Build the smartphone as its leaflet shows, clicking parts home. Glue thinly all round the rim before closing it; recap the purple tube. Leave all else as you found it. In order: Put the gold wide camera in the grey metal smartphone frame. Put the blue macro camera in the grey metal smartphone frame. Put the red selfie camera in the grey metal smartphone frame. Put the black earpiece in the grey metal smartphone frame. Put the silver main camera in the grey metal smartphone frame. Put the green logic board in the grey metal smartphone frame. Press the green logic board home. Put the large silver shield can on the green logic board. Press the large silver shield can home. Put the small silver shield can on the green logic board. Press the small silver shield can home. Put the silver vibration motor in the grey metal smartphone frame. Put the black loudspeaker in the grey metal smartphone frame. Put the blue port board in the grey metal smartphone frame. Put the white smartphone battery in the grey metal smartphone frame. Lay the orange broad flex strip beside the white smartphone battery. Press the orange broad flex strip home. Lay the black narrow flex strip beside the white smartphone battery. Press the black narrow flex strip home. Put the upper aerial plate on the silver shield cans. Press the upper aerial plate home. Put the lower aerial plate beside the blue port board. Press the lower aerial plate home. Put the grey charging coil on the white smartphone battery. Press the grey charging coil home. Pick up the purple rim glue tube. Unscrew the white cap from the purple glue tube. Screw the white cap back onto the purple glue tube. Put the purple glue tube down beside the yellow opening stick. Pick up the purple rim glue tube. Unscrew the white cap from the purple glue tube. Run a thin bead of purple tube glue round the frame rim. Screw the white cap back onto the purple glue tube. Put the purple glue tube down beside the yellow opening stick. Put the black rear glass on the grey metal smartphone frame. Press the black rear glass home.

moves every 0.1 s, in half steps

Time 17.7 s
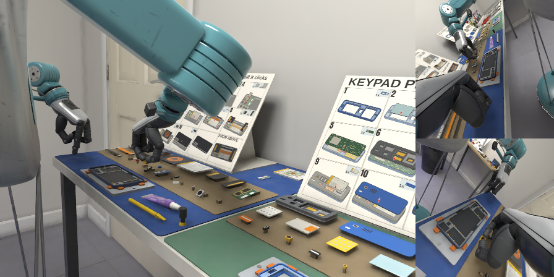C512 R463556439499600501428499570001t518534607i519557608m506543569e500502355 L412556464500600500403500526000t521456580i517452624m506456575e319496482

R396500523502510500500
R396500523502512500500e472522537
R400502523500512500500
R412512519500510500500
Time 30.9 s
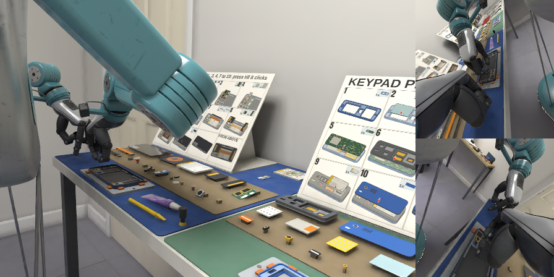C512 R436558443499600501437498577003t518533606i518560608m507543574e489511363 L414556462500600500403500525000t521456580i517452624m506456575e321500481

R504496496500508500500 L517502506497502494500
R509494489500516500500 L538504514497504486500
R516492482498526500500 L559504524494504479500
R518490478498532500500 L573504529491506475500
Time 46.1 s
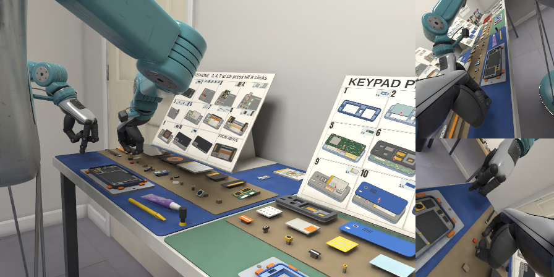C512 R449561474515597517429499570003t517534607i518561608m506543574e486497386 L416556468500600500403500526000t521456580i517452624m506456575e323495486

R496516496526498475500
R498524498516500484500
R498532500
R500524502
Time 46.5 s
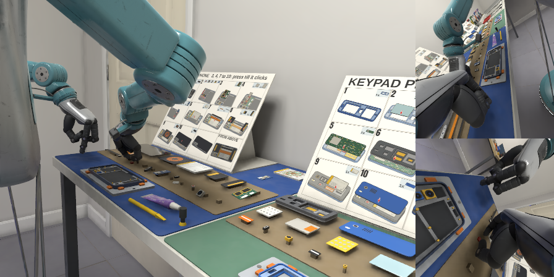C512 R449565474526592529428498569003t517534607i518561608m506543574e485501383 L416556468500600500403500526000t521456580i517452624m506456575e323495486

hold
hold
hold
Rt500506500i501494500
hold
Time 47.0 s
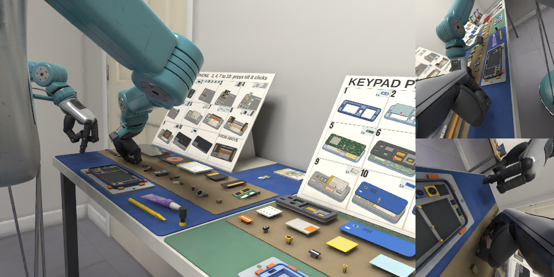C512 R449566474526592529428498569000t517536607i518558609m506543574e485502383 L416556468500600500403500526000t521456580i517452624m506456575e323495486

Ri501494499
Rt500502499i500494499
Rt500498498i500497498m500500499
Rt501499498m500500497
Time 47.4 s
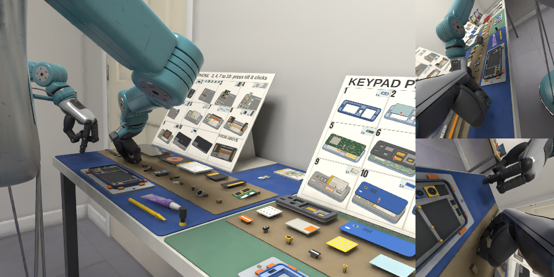C512 R449566474526592529428498569000t517536607i519555608m506543574e485502383 L416556468500600500403500526000t521456580i517452624m506456575e323495486

Rt501502498i501496498
Rm500500497
Ri500497499m500500497
hold
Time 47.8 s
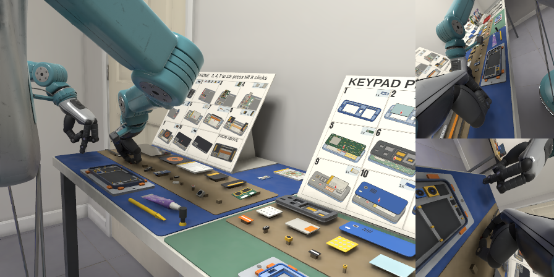C512 R449566474526592529428499569000t518536607i519554608m506544570e485502383 L416556468500600500403500526000t521456580i517452624m506456575e323495486

hold
Rm500500499e509484507
Re514464517
Re517452524
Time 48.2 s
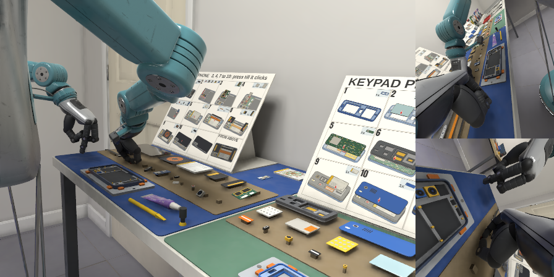C512 R449566474526592529428498569000t518536607i519554608m507544569e486498384 L416556468500600500403500526000t521456580i517452624m506456575e323495487

Re513448527
Re509450527
Re503450528
R500496500e501452526
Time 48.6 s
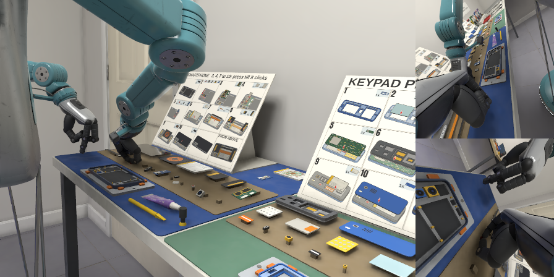C512 R449566474526592529428499569000t518536607i519554608m507544568e488488390 L416556468500600500403500526000t521456580i517452624m506456575e323495487

R500476500e506450519
R500458500500500502500e513454509
R498454500501506506500e516470496
R498462502501512514500
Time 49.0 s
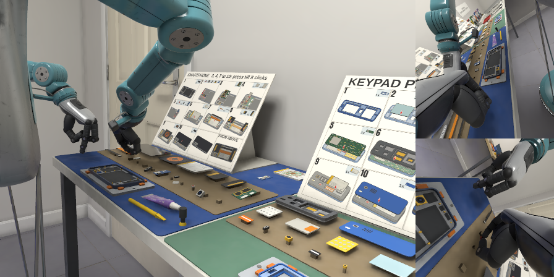C512 R449559474524593529430496571000t518536607i519554608m507544568e490480392 L416556468500600500403500526000t521456580i517452624m506456575e323495486

R498476504502518520500
R500490504503524526500
R502498502501526528500
R502500500501526528500
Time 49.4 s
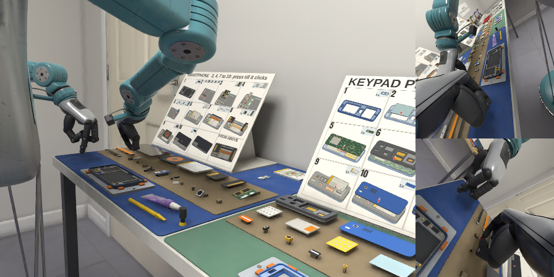C512 R448556475511596527445484582000t518536607i519554608m507544568e492485387 L416556468500600500403500526000t521456580i517452624m506456575e323495486

R500498502503524528500
R502500500503524528500
R502500500503526528500
R502500502503526528500
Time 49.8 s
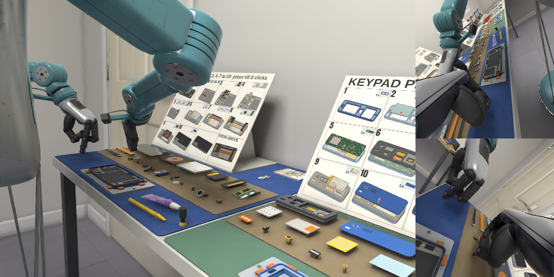C512 R448556475496596527465473590000t518536607i519554608m507544568e493494381 L416556468500600500403500526000t521456580i517452624m506456575e323495486

R500500502503526528500
R500500502503526526500
R500502500503526526500
R502502500503526528500
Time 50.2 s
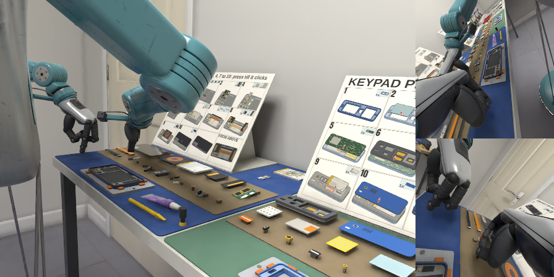C512 R448556475483594530488468594000t518536607i519554608m507544568e490503374 L416556468500600500403500526000t521456580i517452624m506456575e323495486

R500500500503526528500
R500500500503526528500
R500502500503524528500
R500504500503524528500
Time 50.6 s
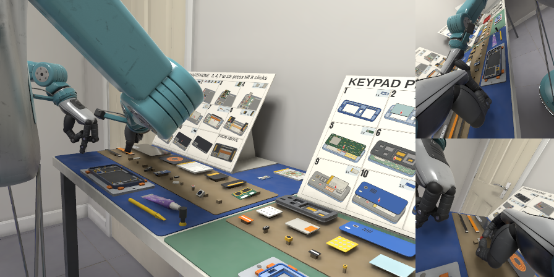C512 R447556476470588536512466593000t518536607i519554608m507544568e485512369 L416556468500600500403500526000t521456580i517452624m506456575e323495486

R500502500503526526500
R500502500503526526500
R500502500503526528500
R498502500503526528500
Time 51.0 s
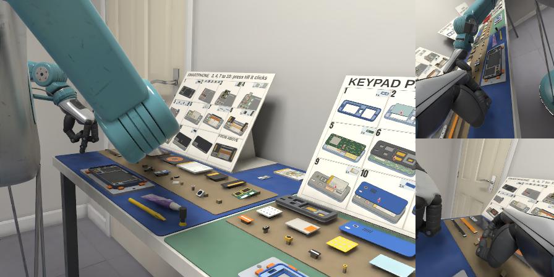C512 R447556476460581544536470588000t518536607i519554608m507544568e477520363 L416556468500600500403500526000t521456580i517452624m506456575e323495486

R498502500503526528500
R498504500503526526500
R500504500503526526500
R498502500503526528500e450524487
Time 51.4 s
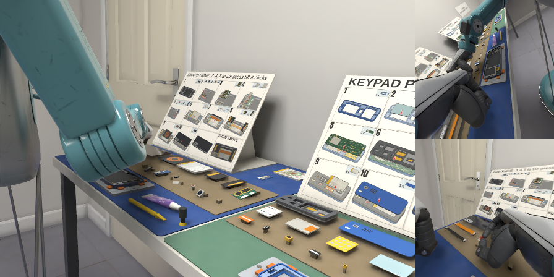C512 R447557476454572553557478579000t518536607i519554608m507544568e466527360 L416556468500600500403500526000t521456580i517452624m506456575e323495486

R498504500503526528500
R498504500503526528500
R498504498503526526500
R498504498503526526500
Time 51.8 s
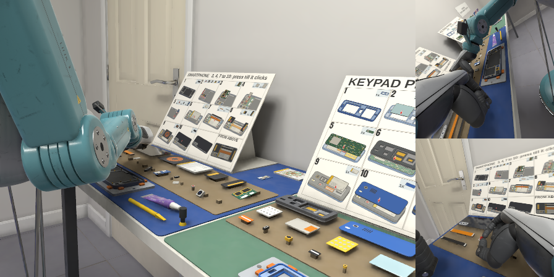C512 R446557476452561563574490567000t518536607i519554608m507544568e455531357 L416556468500600500403500526000t521456580i517452624m506456575e323495486

R498506500503524526500
R498512500500522522500e460506498
R496532500499512514500e488502501
R496548500500504504500e506498503
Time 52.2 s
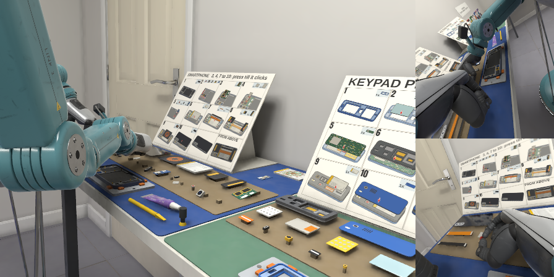C512 R445561477452554569582500557000t518536607i519554608m507544568e447532357 L416556468500600500403500526000t521456580i517452624m506456575e323495486

R500544500e511498505
R500526500e508498503
R500514500e504500502
Re500500502
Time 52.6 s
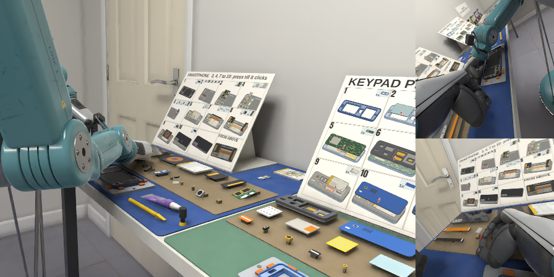C512 R446565477452554569582499557000t518536607i519554608m506543567e449532357 L416556468500600500403500526000t521456580i517452624m506456575e323495486

hold
R498512498498500502500
R500500500500500500500
hold
hold
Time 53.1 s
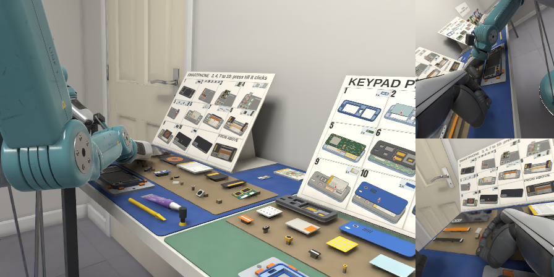C512 R446565477453555569582498557000t518536607i519554608m507543568e449532357 L416556468500600500403500526000t521456580i517452624m506456575e323495486

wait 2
R498504500t500501499i501499499
R496508500498500502500t500501500i500499500
R496510500t500499500i500501500e506498501
Rt500498500i499502500
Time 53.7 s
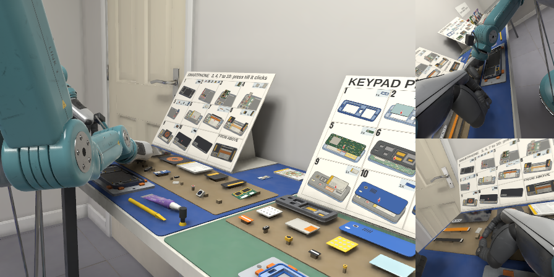C512 R446565477453554569582499557000t518536607i519554608m506544568e449532357 L416556468500600500403500526000t521456580i517452624m506456575e323495486

Rt500497500i499503500
R496510498t500496500i499504500
Rt500498500
Rt500501500i500502500
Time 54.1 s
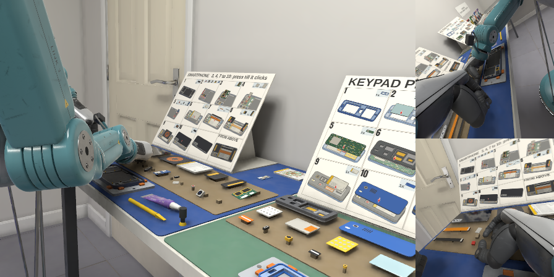C512 R446565477453554569582499557004t518532606i518558608m506544568e450532357 L416556468500600500403500526000t521456580i517452624m506456575e323495486

Rt500501500
hold
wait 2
R496506500m500499500
R496494498496500500500e512498501
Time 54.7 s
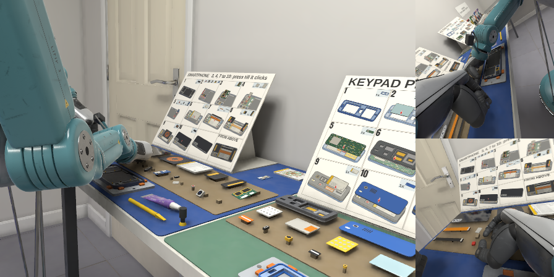C512 R446565477453555569582499557003t518533606i518559608m506544568e450532357 L416556468500600500403500526000t521456580i517452624m506456575e323495486

R496484500489500495500
R498482502483500488500
R498486502476500484500i499502499m500500503
R500488502472500481500m500500505e515488531
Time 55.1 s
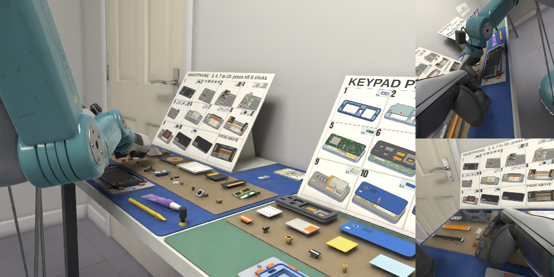C512 R445562476458568560582500557003t518533606i518560608m506543569e452531360 L416556468500600500403500526000t521456580i517452624m506456575e323495486

R500490502470500479500m500500502e524484538
R498490502470500479500m500500502e529478545
R498492502470500479500m500500502e529474549
R498492502470500479500e526468554
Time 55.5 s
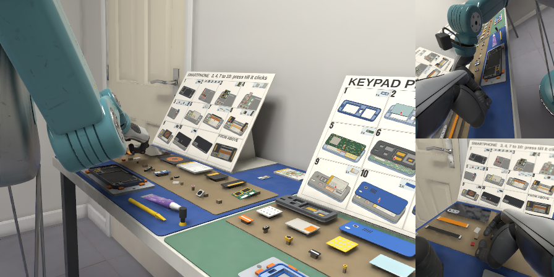C512 R446561476470585544582499557004t518533606i518561608m506543573e457527368 L416556468500600500403500526000t521456580i517452624m506456575e323495486

R498492502468500479500m500501502e522466558
R498492504468500479500e516462561
R498492504470500479500e512458561
R498492502470500479500e506454560
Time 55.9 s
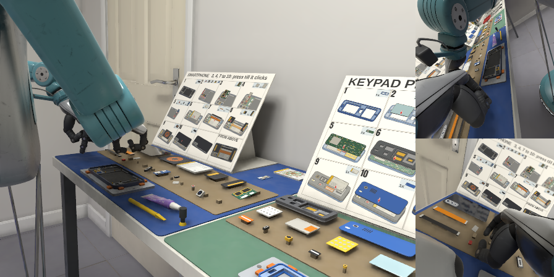C512 R446560476484596524582499557004t518533606i518561608m506543574e461519380 L416556468500600500403500526000t521456580i517452624m506456575e323495486

R498492502470500479500e500454560
R498494502470500481500e494454559
R498496504474500483500e489456551
R498496502480500486500
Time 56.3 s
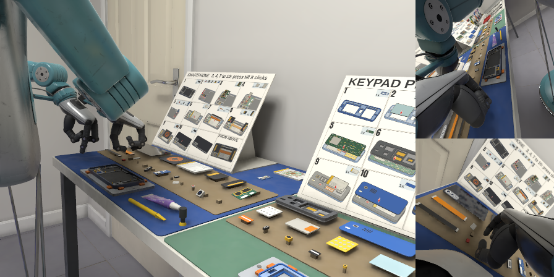C512 R446559476498600505582499557004t518533606i518561608m506543574e460510392 L416556468500600500403500526000t521456580i517452624m506456575e323495486

R498496500487500489500e489476525
R500498500
hold
hold
hold
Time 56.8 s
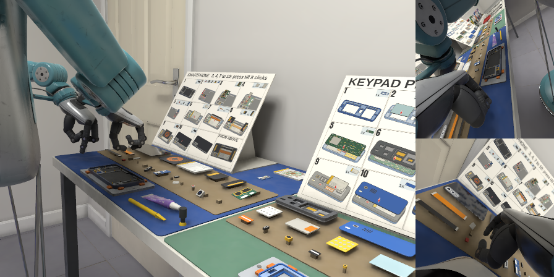C512 R446559476501600501582498557004t518533606i518561608m506543574e458506395 L416556468500600500403500526000t521456580i517452624m506456575e323495486

hold
hold
R500500500498500500500
hold
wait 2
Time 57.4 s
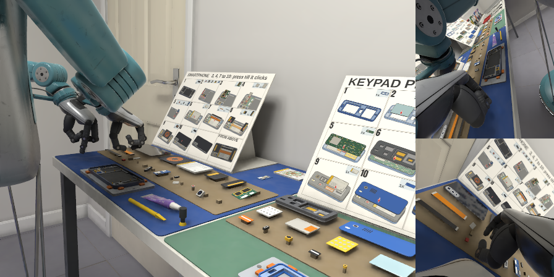C512 R446559476501600500582499557004t518533606i518561608m506543574e458506396 L416556468500600500403500526000t521456580i517452624m506456575e323495486

L479502494
L459502490
L442498502
R500500500500498500500 L440496518
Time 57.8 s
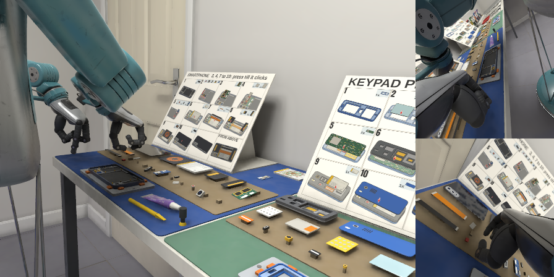C512 R446559476501600500582499557004t518533606i518561608m506543574e458506396 L409556467500600500403500526000t521456580i517452624m506456575e319486488

R500500500500492500500 L455496531
R498498502500486500500e522494498 L475498533
R498498502502476500500e534488496 L490498521
R498498502500468500500
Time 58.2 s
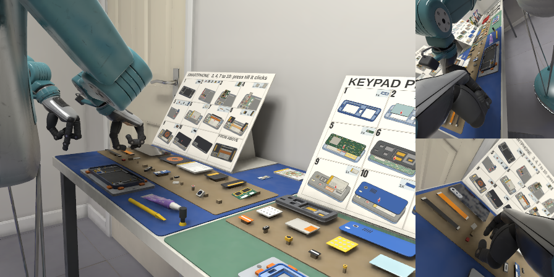C512 R446558476502600501576498565004t518533606i518561608m506543574e462505395 L402555473500600500403500526000t521456580i517452624m506456575e319471493

R496498502500464502500 L500500500
R496496502500464502500
R498496502500464500500
R496498502500462500500e533490490
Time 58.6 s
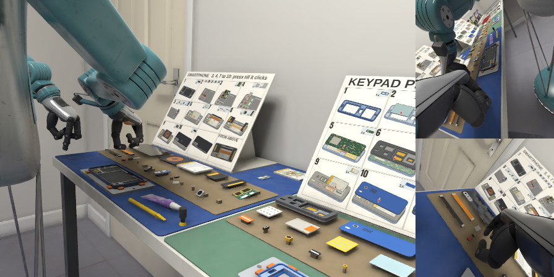C512 R445558477501600501556498583004t518533606i518561608m506543574e469504392 L402555473500600500403500526000t521456580i517452624m506456575e318471493

R496498504500462500500
R498496504500462500500
R498496504500464502500
R496496502500464502500
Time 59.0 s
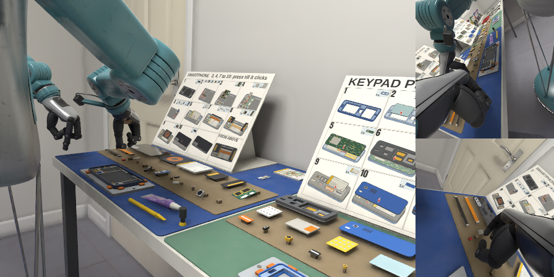C512 R444557477501600501532498595004t518533606i518561608m506543574e475502391 L402555473500600500403500526000t521456580i517452624m506456575e319471493

R496496502500462500500
R496496504500462500500
R498498504500464502500
R498498502500464502500
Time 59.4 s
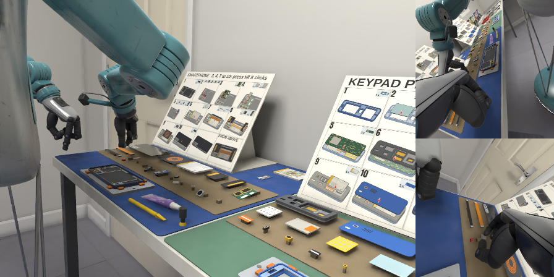C512 R444557478500600501506499600004t518533606i518561608m506543574e479500390 L402555473500600500403500526000t521456580i517452624m506456575e319471493

R496498502500462500500
R496498502500462500500
R496496504500462500500
R496496502500462500500
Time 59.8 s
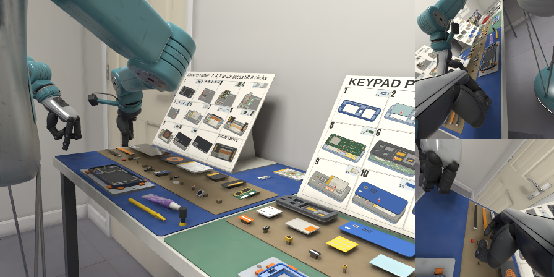C512 R443556479500600502478498598004t518533606i518561608m506543574e481496391 L402555473500600500403500526000t521456580i517452624m506456575e319471493

R498496504500462500500
R498498502498464500500
R496498504500464500500
R496498504500462502500
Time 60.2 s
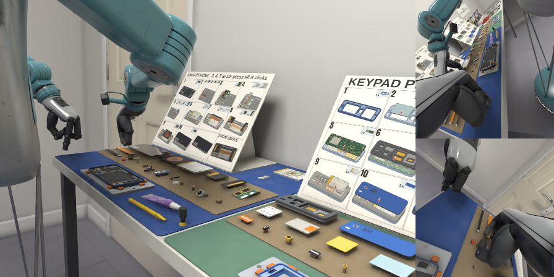C512 R442555479500600501453499588004t518533606i518561608m506543574e481493393 L402555473500600500403500526000t521456580i517452624m506456575e319471493

R498498502500462500500
R498498502500462500500
R496500502500464500500
R496502502500470500500e480494518
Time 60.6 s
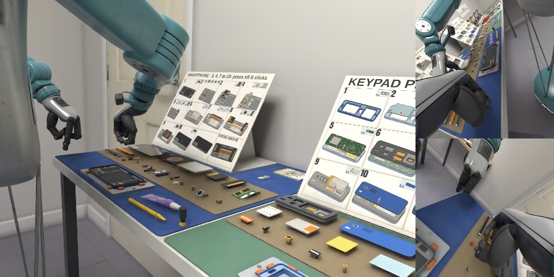C512 R442555480499600501431498573004t518533606i518561608m506543574e477493396 L402555473500600500403500526000t521456580i517452624m506456575e319471493

R496512500500480500500
R498520502500490500500
R498518500
hold
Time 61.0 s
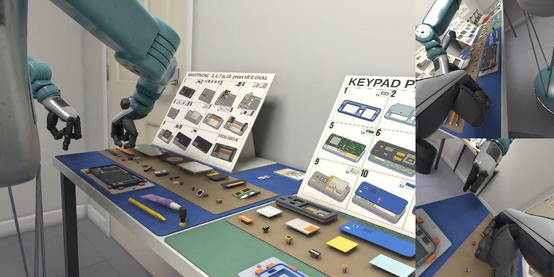C512 R441558480498600501425498566004t518533606i518561608m506543574e473493398 L402555473500600500403500526000t521456580i517452624m506456575e319471493

hold
hold
hold
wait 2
R502506500511500491500
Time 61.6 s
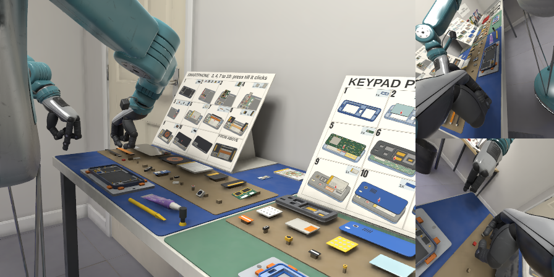C512 R441558480499600502425498566004t518533606i518561608m506543574e474493398 L402555473500600500403500526000t521456580i517452624m506456575e319471493

R502510500520500482500
R498514496526500477500
R498514496528500477500e521516472
R498516496528500477500e511530469
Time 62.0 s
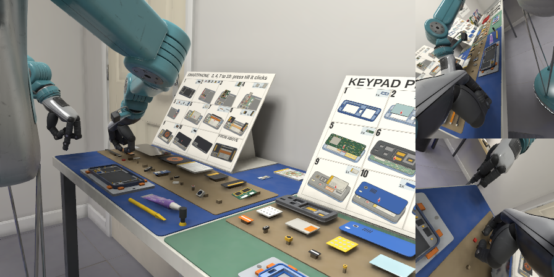C512 R442561480515597520425498566004t518533606i518561608m506543574e479495393 L402555473500600500403500526000t521456580i517452624m506456575e319471493

R498516498526500477500e501538470
R498524500517500486500
R500530500508500495500
R500522500
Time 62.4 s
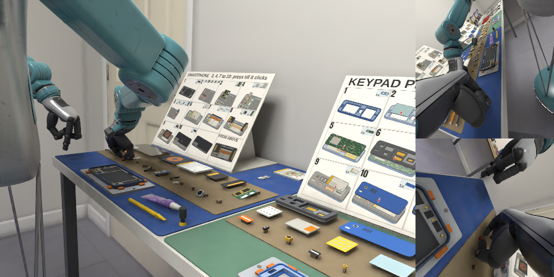C512 R442566481523593530425498566004t518533606i518561608m506543574e478501389 L402555473500600500403500526000t521456580i517452624m506456575e319471493

hold
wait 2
Rt500505500i501495500
hold
hold
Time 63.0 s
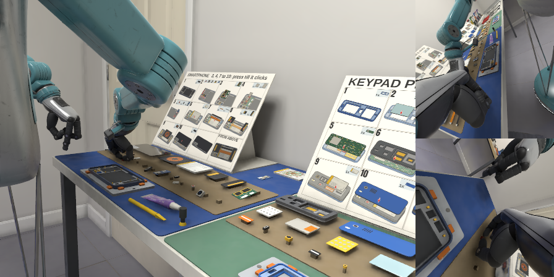C512 R442566481523593530425498566000t518536606i519558608m506543574e478502389 L402555473500600500403500526000t521456580i517452624m506456575e319471493

Ri500495500
Ri500495500
Rt500497500i500499500
Rt500500498i500499498m500500498
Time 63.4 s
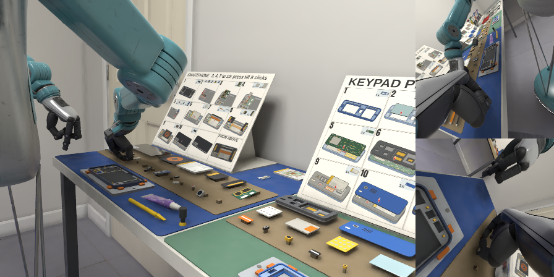C512 R442566481523593530425498566000t517536607i519554608m506543574e478502389 L402555473500600500403500526000t521456580i517452624m506456575e319471493

Rm500500497
R500502500t500503499i500497499m500500497
Rm500500497
Rm500500497
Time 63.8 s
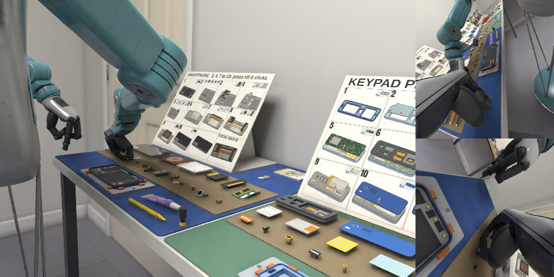C512 R442566481523593530425497566000t517536606i519554607m507544571e478502389 L402555473500600500403500526000t521456580i517452624m506456575e319471493

hold
hold
R502480500
R502458500
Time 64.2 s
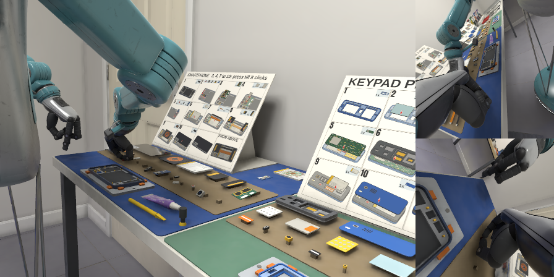C512 R442565481523593530425498566000t517537606i519553607m507544569e478501389 L402556473500600500403500526000t521456580i517452624m506456575e319471493

R502452498499506506500
R504462496497512514500i500499500
R504478496498514516500
R502492498499508510500t500501500
